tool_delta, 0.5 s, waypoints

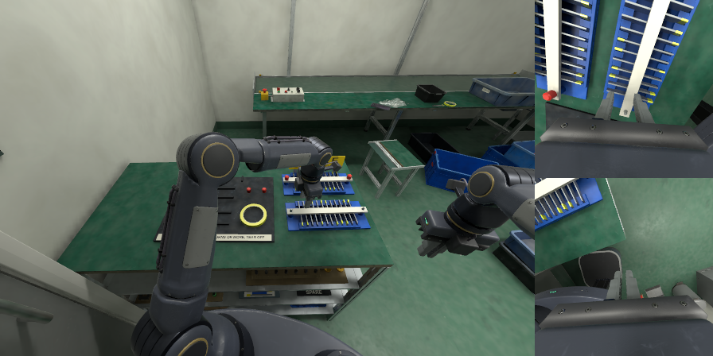R 382 454 214, 0 100 0, 97 1 -23, 8. L 137 556 454, 1 100 4, 20 4 -98, 35. Base. Camera 636, 0 70 72, 100 0 0

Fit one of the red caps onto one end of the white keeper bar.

R500499500500500500501 L399398508512517405495 B500500500
